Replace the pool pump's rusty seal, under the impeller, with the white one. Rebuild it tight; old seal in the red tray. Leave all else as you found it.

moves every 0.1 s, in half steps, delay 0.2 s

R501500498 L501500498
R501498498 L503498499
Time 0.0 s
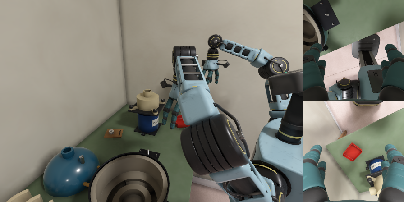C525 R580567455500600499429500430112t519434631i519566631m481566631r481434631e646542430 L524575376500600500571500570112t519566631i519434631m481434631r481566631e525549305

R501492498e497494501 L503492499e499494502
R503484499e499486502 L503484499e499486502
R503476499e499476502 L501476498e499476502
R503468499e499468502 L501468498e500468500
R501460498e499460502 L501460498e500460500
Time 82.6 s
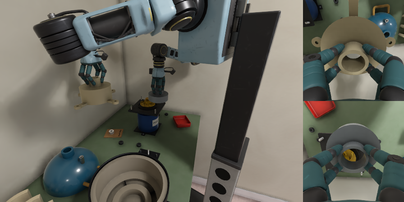C525 R512579455500600501463501407035t519474629i519526630m481526630r481473630e572535499 L434552420500600500452500412030t519523629i519477630m481476630r481524630e449505346

R585628450498556499500 Li502541476m502543474r502458475
R572642466498544499500e573526457 Li502541476m502543474r502458475
R559650479499532502500e560522458 Li503541476m502543474r502458475
R546654492500522500500 Li503541476m502543474r502458475
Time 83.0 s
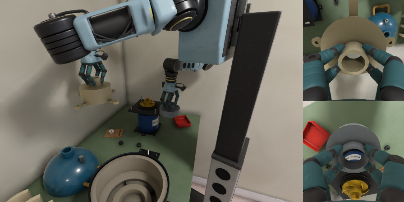C525 R527598446500600501432501427035t519474629i519526630m481526630r481473630e586543493 L435552420500600500452500412030t519523629i519477630m481476630r481524630e449505346

R536646500 Li503541476m503543474r503458475
R526630505500506500500 Li503541476m503543474r503458475
R517606506 Li503541476m503543474r503458475
R508578505t499524491i501462480m501461480r501540480 Li503541476m503543474r503458475
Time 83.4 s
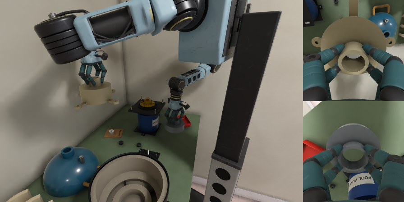C525 R534622444501600501423501436035t519474629i519526630m481526630r481473630e594546487 L435552421500600500452500412030t519523629i519477630m481476630r481524630e449505346

R505554503 Lt499474490i503541476m503543474r503458475
R502536501i501461480m501461480r501540480 Li503541476m503543474r503458475
R502524501t499514496i501477492m501477492r501524492 Li503541476m503543474r503458475
Rt500501500i500498500m500498500r500502500 Li503541476m503543474r503458475
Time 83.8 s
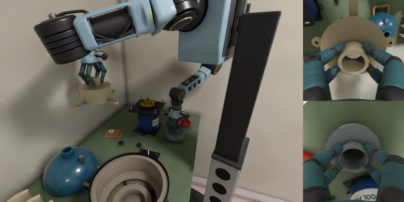C525 R536635445501600500423501437035t519474629i519526630m481526630r481473630e594548483 L434552421500600500452500412030t519523629i519477630m481476630r481524630e449505346

Rt500498500i500502500m500502500r500498500 Lt499474489i503541476m503543474r503458475
Rt500496500i500504500m500504500r500496500 Li503541476m503542474r503458475
Rt500493500i500507500m500507500r500494500 Li503541477m503542475r503458476
Rt499492501i500508500m500508500r500493500 Li503541476m503542474r503458475
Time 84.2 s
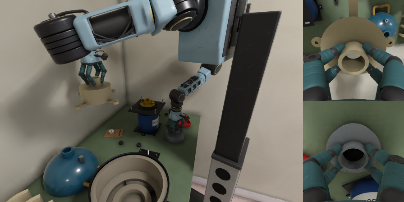C525 R536637445500600500423501437040t519472630i519528631m481528631r481471631e593548482 L434552420500600500452500412030t519523630i519477630m481476630r481524630e449505346

R503500499i500507500r500494500 Li503541476m503543474r503458475
Rt499498501i500503500m500503500r500497500 Li503541476m503543474r503458475
Li503541476m503543474r503458475
Li503541476m503543474r503458475
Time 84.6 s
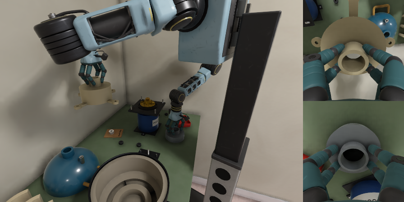C525 R536637445501600500423501437055t519464631i519535631m481536631r481465631e593549482 L434552421500600500452500412030t518523630i519477630m481476630r481524630e449505346

Li503541476m503542474r503458475
Li503541476m503542474r503458475
Li503541476m503543474r503458475
Li503541476m503543474r503458475
Li503541476m503543474r503458475
Li503541476m503543474r503458475
Li503541476m503543474r503458475
R502500501 Li503541476m503543474r503458475
Li503541476m503543474r503458475
Li503541476m503543474r503458475
Li503541476m503543474r503458475
Li503541476m503543474r503458475
Li503541476m503543474r503458475
R503496499 Li503541476m503543474r503458475
R503480499 Li503541476m503543474r503458475
R502458501 Li503541476m503543474r503458475
R497420501 Li503541476m503543474r503458475
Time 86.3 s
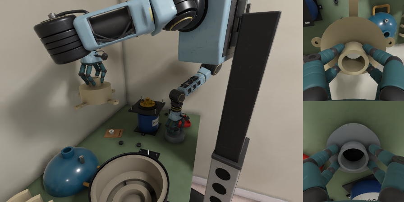C525 R536637445501600500423501437055t518465631i519536631m481536631r481464631e593549482 L434552421500600500452500412030t518523630i519477630m481476630r481524630e449505346

R494386501t500505500i500495500m500495500r500505500 Li503541476m503543474r503458475
R482362502500496500500m500490500 Li503541476m503543474r503458475
R470352507500492500500t500505500m500495500 Li503541476m503543474r503458475
R448354514500484500500t500505500i500495500m500495500r500505500 Li503541476m503543474r503458475
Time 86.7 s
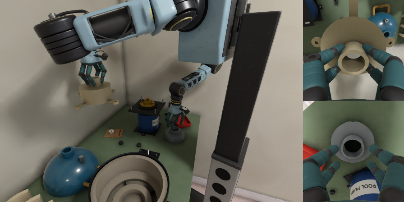C525 R535624445500600500423500437051t518467631i519534631m481534631r481466631e595547485 L434552421500600500452500412030t518523630i519477630m481476630r481524630e449505346

R430360524500478500500t500505500i500495500m500496500r500505500 Li503541476m503543474r503458475
R408376536500472500500 Li503541476m503543474r503458475
R393394548500468500500i500496500m500496500r500504500 Li503541476m503543474r503458475
R383416563501462498500t500510498i500485497m500485497r500515497 Li503541476m503543474r503458475
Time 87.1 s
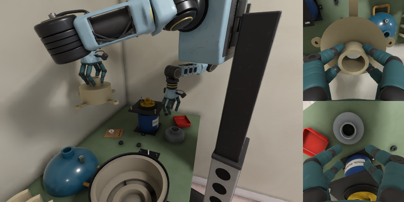C525 R526601447500600500428500430040t518473631i519529631m481528631r481471631e591545490 L435552421500600500452500412030t518523630i519477630m481476630r481524630e449505346

R379432577501460498500t500503499i500496499m500496499r500505499 Li503541476m503543474r503458475
R380450589500458500500t500499500i500501500m500502500r500499500 Li503541476m503543474r503458475
R387464598500458500500t500495501 Li503541477m503543474r503458475
R406478597499462502500 Li503541477m503543474r503458475
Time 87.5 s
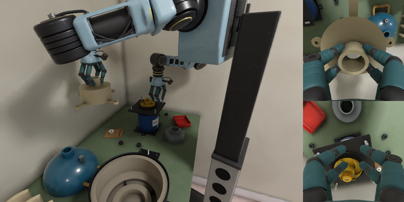C525 R507588457501600500444501417026t518479630i519520629m481519629r481480630e575541493 L434552421500600500452500412030t518523630i519477630m481476630r481524630e449505346

R429486588501468503500i500502501m500503501 Li503541477m503543474r503458475
R458492561501480503500 Li503541477m503543474r503458475
R480496535 Li503541477m503543474r503458475
Li503541477m503542474r503458475
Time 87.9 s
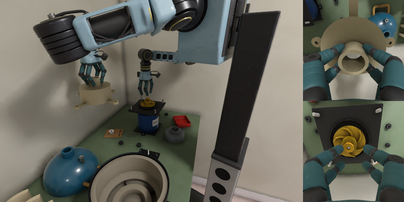C525 R491585472501600500462500408035t518474631i519526631m481526631r481474631e564535497 L434552421500600500452500412030t518523630i519477630m481476630r481524630e449505346

Li503541477m503542474r503458475
Lt499475490i503541477m503542474r503458475
Li503541477m503543474r503458475
R504504498500490500500 Li503541477m503543474r503458475
R506516494500470500500 Li503541477m503543474r503458475
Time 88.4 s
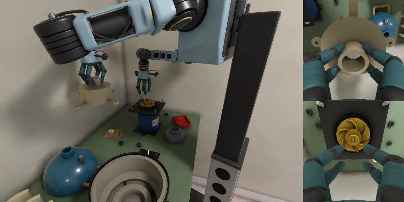C525 R489585474500600500464500407036t518474631i519526631m481526631r481474631e562533498 L434552420500600500452500412030t518523630i519477630m481476630r481524630e449505346

R507532490500450500500 Li503540477m503543474r503458475
R505544489500436500500 Li503540477m503542474r503458475
R504548491500442500500 Li503540477m503542474r503458475
R504542493500460500500 Li503540477m503543474r503458475
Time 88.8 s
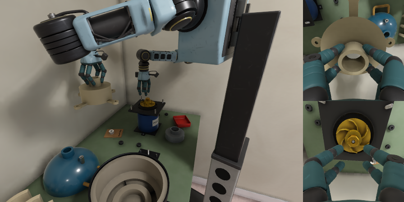C525 R490587474500600500476500403036t518474631i519526631m481526631r481474631e562533498 L434552421500600500452500412030t518523630i519477630m481476630r481524630e449505346

R505532496t500510500i500490500m500490500r500510500 Li503541477m503543474r503458475
R504520498t500508498i500488497m500487497r500512497 Li503541477m503543474r503458475
R503510499t500502500i500497500m500497500r500502500 Li503541477m503543474r503458475
R503504499t500499500i500499500m500496500r500503500 Li504540477m503543474r503458475
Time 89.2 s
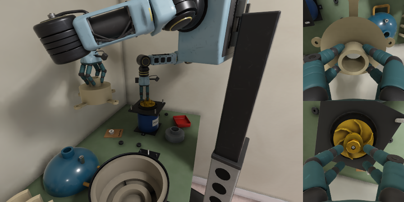C525 R490594472501600500502500400033t518476631i519525631m481525631r481475631e562533497 L434552420500600500452500412030t518523630i519477630m481476630r481524630e449505346

R503502499501496503500t500509498i500486496m500487496r500512497 Li504540477m503542474r503458475
R504500498499490502500t500524490i500466482m500467482r500533483 Li504540477m503542474r503458475
R505500496500472500500t500534480i500453465m500456465r500544466 Li504540477m503543474r503458475
R505500492500446500500t500532481i500456466m500467473r500533473 Li504541477m503543474r503458475
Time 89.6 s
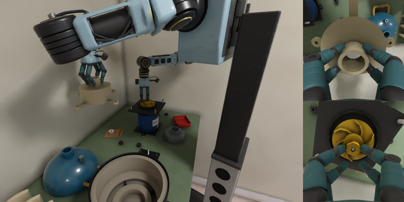C525 R490595472501600500503500400023t518480631i519519631m481516630r481483630e562533497 L434552420500600500452500412030t518523630i519477630m481476630r481524630e449505346

R506498487500420500500t500530484i500458470m500472479r500528479 Li504541477m503543474r503458475
R508498484500400500500t500528486i500459473m500474482r500526482 Li504541477m503543474r503458475
R510498485500408500500t500516493i500475488m500485491r500516491 Li504540477m503543474r503458475
R509498489500436500500t500502499i500497499m500498499r500502499 Li504540477m503543474r503458475
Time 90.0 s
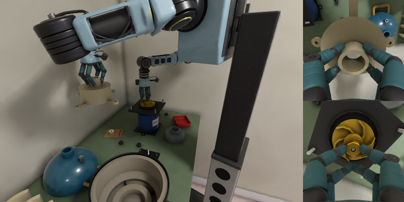C525 R490596471500600500526500403019t518482629i519517630m481504625r481495626e562532498 L434552421500600500452500412030t518523630i519477630m481476630r481524630e449505346

Rt500498500i500502500m500502500r500498500 Li504540477m503542474r503458475
Rt500497500i500504500m500504500r500497500 Li504540477m503543474r503458475
Rt500497500i500504500r500497500 Li504540477m503543474r503458475
Li504541477m503543474r503458475
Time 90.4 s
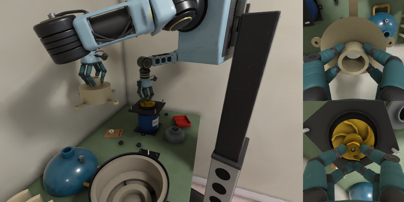C525 R491595470500600500562500422022t518480630i519519630m481506626r481493626e561530500 L434552421500600500452500412030t518523630i519477630m481476630r481524630e449505346

Rr500498500 Li504540477m503543474r503458475
Rm500508502r500492502 Li504540477m503543474r503458475
Rt500499501i500502501m500512504r500489504 Li504540477m503543474r503458475
Rm500513504r500488504 Li504540477m503543474r503458475
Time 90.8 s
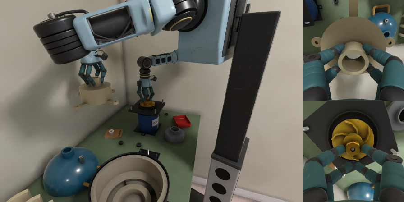C525 R491595469500600500563500423029t518477630i519522630m481509626r481490626e561530500 L434552420500600500452500412030t518523630i519477630m481476630r481524630e449505346

Rt500499501m500510503r500491503 Li504540477m503543474r504458475
Rt500499500i500501500m500506502r500494501 Li504540477m503543474r504458475
R501498498t500499500r500496501 Li504540477m503543474r504458475
R496498495m500502501 Li504540477m503543474r504458475
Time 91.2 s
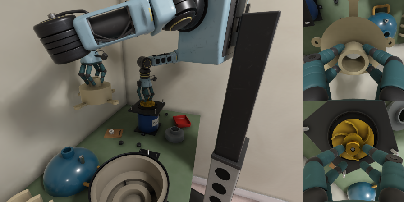C525 R491595469500600500563500423032t518476631i519524631m481522630r481478630e561530500 L434552420500600500452500412030t518523630i519477630m481476630r481524630e449505346

R488500492500510500500t500502500i500496499m500498500r500503500 Li504540477m503543474r504458475
R480500494500532500500t500510497i500484495m500485495r500516495 Li504540477m503543474r504458475
R475498498502554501500t500503500i500494499m500494499r500506499 Li504540477m503543474r504458475
R478498508501568503500t500512496i500481493m500481493r500519493 Li504540477m504543474r504458475
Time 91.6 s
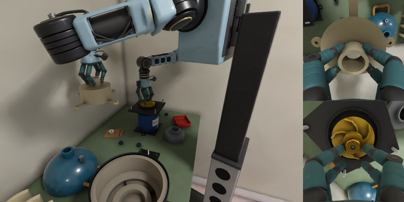C525 R490595469501600500561500421030t518477631i519523631m481523631r481477631e560530499 L434552421500600500452500412030t518523630i519477630m481476630r481524630e449505346

R493498522501564503500t500497501i500506502m500506502r500493502 Li504540477m504543474r504458475
R513498539499544502500t500497502 Li504540477m504543474r504458475
R538500541500522500500t500493503i500512504 Li504540477m504543474r504458475
R565500521i500508502r500494502 Li504540477m504543474r504458475
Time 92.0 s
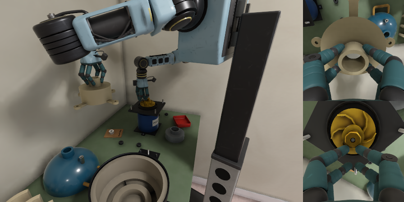C525 R486595470500600500532500405014t518484629i519513628m481512628r481488628e558532496 L434552420500600500452500412030t518523630i519477630m481476630r481524630e449505346

R564500494t500499500m500503501 Li504540477m504543474r504458475
R527500465i500496500 Li504540477m504543474r504458475
R476500456i500496500 Li504540477m504543474r504458475
R434498474i500496499 Li504540477m504543474r504458475
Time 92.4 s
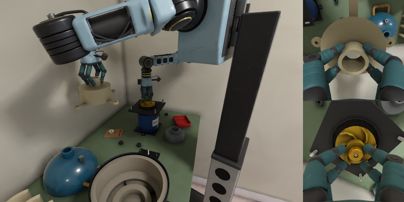C525 R494595473500600500526500403031t518479631i519526632m481521631r481479631e565532500 L435552421500600500452500412030t518523630i519477630m481476630r481524630e449505346

R436496504 Li504540477m504543474r504458475
R476498530 Li504540477m504543474r504458475
R529498540t500503500 Li504540477m504543474r504458475
R573498523t500501500 Li504540477m504543474r504458475
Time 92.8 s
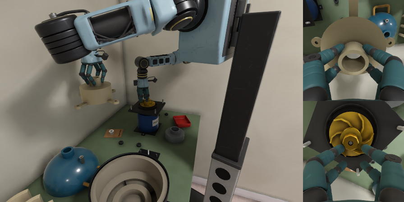C525 R486596470501600500526500403029t519477631i519522631m481521631r481479631e558532496 L434552421500600500452500412030t518523630i519477630m481476630r481524630e449505346

R573498495 Li504540477m504543474r504458475
R531498467i500495499 L509494504500500500500i504540477m504543474r504458475
R477500459 Li504540477m504543474r504458475
R433500475 Li504540477m504543474r504458475
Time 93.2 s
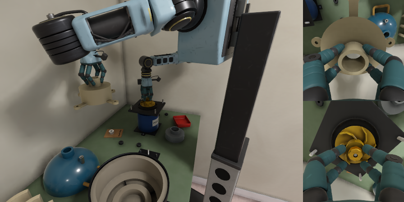C525 R494595473500600500526500403028t519479631i519523631m481521631r481478631e565532500 L435552420500600500452500412030t518523630i519477630m481476630r481524630e449505346

R433498504 Li504540477m504543474r504458475
R474498529 Li504540477m504543474r504458475
R529496540 Li504540477m504543474r504458475
R575498524 Li504540478m504543474r504458475
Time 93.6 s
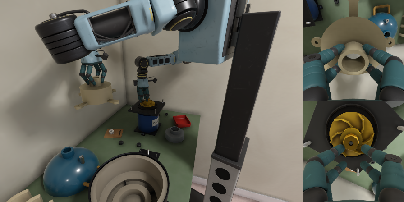C525 R486596470501600500526500403028t519477631i519522631m481521631r481479631e558532496 L434552421500600500452500412030t518523630i519477630m481476630r481524630e449505346

R573498495 L511492502i504540478m504543474r504458475
R532500466 Li504540478m504543474r504458475
R478500457 Li504540478m504543474r504458475
R431500474i500499500 Li504540478m504543474r504458475
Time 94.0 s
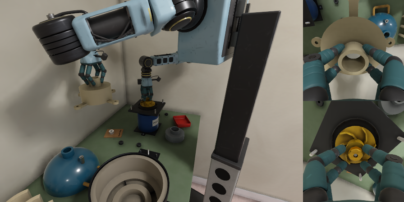C525 R494595473500600500526500403029t519479631i519523631m481521631r481479631e565532500 L435552420500600500452500412030t518523630i519477630m481476630r481524630e449505346

R433498504 Li504540478m504543474r504458475
R473498530 Li504540478m504543474r504458475
R529496540 Li504540478m504543474r504458475
R575496524e562494537 Li504540478m504543474r504458475
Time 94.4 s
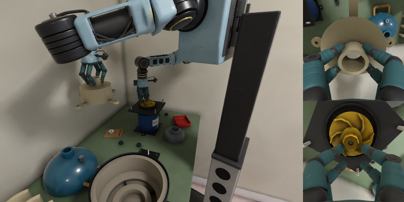C525 R486596470501600500526500404028t519477631i519522631m481521631r481479631e558533496 L434552421500600500452500412030t518523630i519477630m481476630r481524630e449505346

R573498495 Li504540478m504543474r504458475
R533500467i500495499 Li504540478m504543474r504458475
R478500457 Li504540478m504543474r504458475
R434500474 Li504540478m504543474r504458475
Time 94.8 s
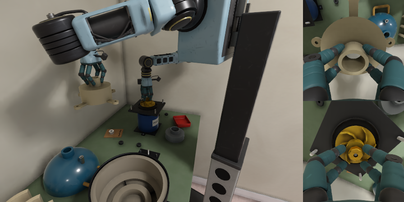C525 R494595473500600500526500403029t519479631i519523631m481521631r481479631e565532500 L435552420500600500452500412030t518523630i519477630m481476630r481524630e449505346

R433498504 Li504540478m504543474r504458475
R473498530 Li504540478m504543474r504458475
R529496540t500503499 Li504540478m504543474r504458475
R573496523t500501500 Li504540478m504543474r504458475
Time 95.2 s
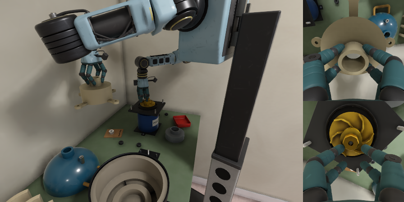C525 R486595470501600500526500404028t519477631i519522631m481521631r481479631e558532496 L434552421500600500452500412030t518523630i519477630m481476630r481524630e449505346

R573498495 Li504540478m504543474r504458475
R532500466 Li504540478m504543474r504458475
R477500459 Li504540478m504543474r504458475
R433500475 Li504540478m504543474r504458475
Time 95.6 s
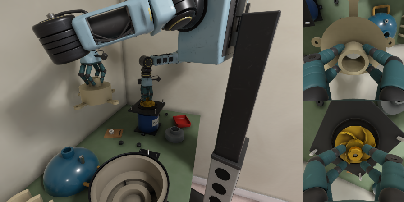C525 R494595473500600500526500403028t519479631i519523631m481521631r481479631e565532500 L435552420500600500452500412030t518523630i519477630m481476630r481524630e449505346

R433498504 Li504540478m504543474r504458475
R473498530t499505499 Li504540478m504543474r504458475
R530496538 Li504540478m504543474r504458475
R575496524 Li504540478m504543474r504458475
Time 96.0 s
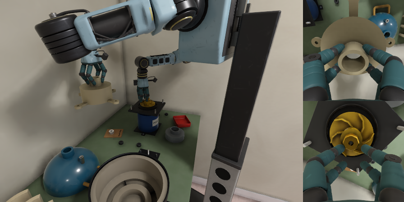C525 R486595470501600500526500404028t519478632i519522631m481521631r481479631e558532496 L434552421500600500452500412030t518523630i519477630m481476630r481524630e449505346

R573498495 Li504540478m504543474r504458475
R531500467 Li504540478m504543474r504458475
R475500458 Li504540478m504543474r504458475
R433500475 Li504540478m504543474r504458475
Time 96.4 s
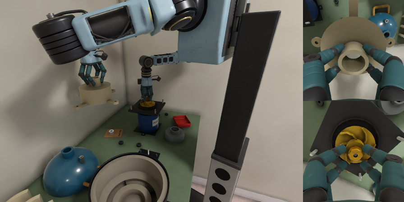C525 R494595473500600500526500403028t518479631i519523631m481521631r481479631e565532500 L435552420500600500452500412030t518523630i519477630m481476630r481524630e449505346

R434498503 Li504540478m504543474r504458475
R476498530 Li504540478m504543474r504458475
R524496537 Li504540478m504543474r504458475
R556498520 Li504540478m504543474r504458475
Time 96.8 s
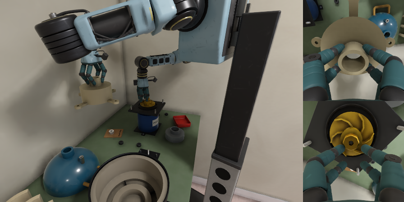C525 R486595470501600500526500404028t518478631i519522631m481521631r481479631e558532496 L434552421500600500452500412030t518523630i519477630m481476630r481524630e449505346

R558498499 Li504540478m504543474r504458475
R542500494 L508494503i504540478m504543474r504458475
Ri500496499 Li504540478m504543474r504458475
Ri500499500 Li504540478m504543474r504458475
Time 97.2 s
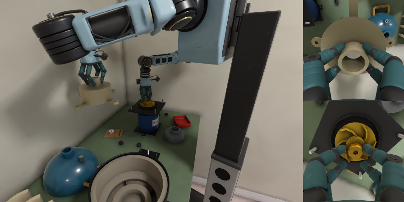C525 R492595473500600500526500403028t518479631i519523631m481521631r481479631e563532499 L435552420500600500452500412030t518523630i519477630m481476630r481524630e449505346

R500500496 Li504540478m504543474r504458475
Li504540478m504543474r504458475
Li504540478m504543474r504458475
Li504540478m504543474r504458475
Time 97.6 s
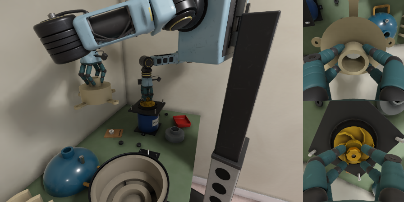C525 R493595472500600500526500404027t518479631i519522631m481521631r481479631e565532500 L434552421500600500452500412030t518523630i519477630m481476630r481524630e449505346

R506498502 Li504540478m504543474r504458475
Li504540478m504543474r504458475
Li504540478m504543474r504458475
Li504540478m504543474r504458475
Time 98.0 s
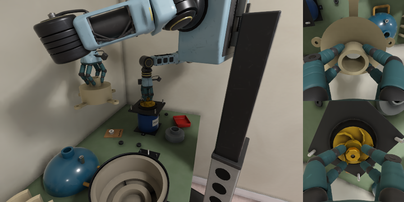C525 R494595472500600500526500404027t518479631i519522631m481521631r481479631e565532500 L435552421500600500452500412030t518523630i519477630m481476630r481524630e449505346

Li504540478m504543474r504458475
Li504540478m504543473r504458475
Li504540478m504543473r504458475
R504500498 Li504540478m504543473r504458475
R495500482 Li504540477m504543473r504458474
R484498466 Li504540477m504543473r504458474
R458498473 Li504540477m504543473r504458474
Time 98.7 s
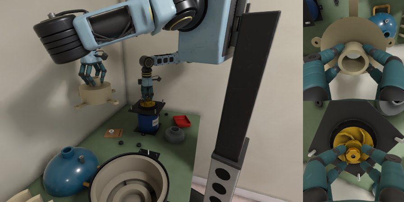C525 R494595472500600500526500404027t518479631i519522631m481521631r481479631e565532500 L434552420500600500452500412030t518523630i519477630m481476630r481524630e449505346

R441498492 Li504540478m504543473r504458475
R461498520 Li504540477m504543473r504458474
R504496541t500506499 Li504540477m504543473r504458474
R554496535t500502499 Li504540477m504543473r504458474
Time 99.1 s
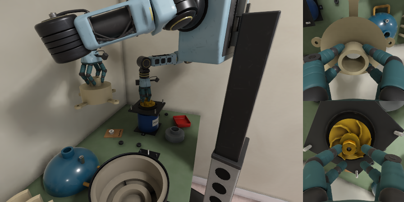C525 R489595469501600500526500404032t519474632i519522631m481521631r481479631e560532497 L435552421500600500452500412030t518523630i519477630m481476630r481524630e449505346

R579498511t500500499 Li504540478m504543473r504458475
R554500480t500499500i500496499 Li504540478m504543473r504458475
R504500457i500495499 Li504540477m504543473r504458474
R452500464 Li504540477m504543473r504458474
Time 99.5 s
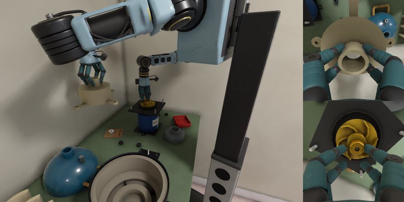C525 R491595473500600500526500403030t518480631i519526632m481521631r481479631e564532500 L434552420500600500452500412030t518523630i519477630m481476630r481524630e449505346

R425498487i500499500 Li504540478m504543473r504458475
R453498517 Li504540478m504543473r504458475
R501498539t499505499 Li504540478m504543473r504458475
R554498535t500502500 Li504540477m504543473r504458474
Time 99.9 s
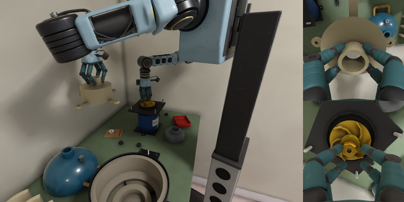C525 R489595470500600500526500403031t519474632i519521631m481521631r481479631e560532497 L435552421500600500452500412030t518523630i519477630m481476630r481524630e449505346

R581498512 Li504540477m504543473r504458474
R555498481 Li504540478m504543473r504458475
R506498458i500495499 Li504540478m504543473r504458475
R452500464 Li504540478m504543473r504458475
